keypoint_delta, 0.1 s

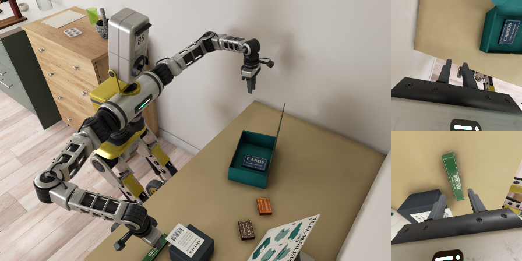R -181 1001 533, 10 99 14, -81 0 58, 52. L 236 857 1213, 9 99 -6, -51 0 -86, 26. Base. Camera 1082, -2 68 74, 100 3 0

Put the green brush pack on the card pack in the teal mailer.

R499514499501500499501500499 L500501500 B500500500
